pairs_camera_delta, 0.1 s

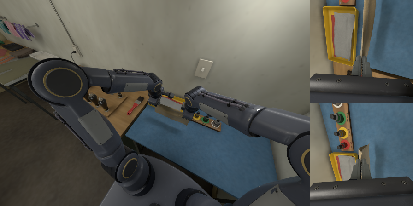R 195 69 608, 15 42 90, -44 84 -32, 2. L 23 0 667, 15 41 90, -44 84 -32, 2. Base. Camera 1539, 0 -66 -76

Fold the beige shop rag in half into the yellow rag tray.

R: position x=-12 y=-14 z=+11 rotation rx=+0.8 ry=+0.4 rz=-0.3 grip=-2 | L: position x=-12 y=-13 z=+12 rotation rx=+0.7 ry=+0.1 rz=-0.2 grip=-2 | base forward=+0 left=+0 turn_left=+0.0
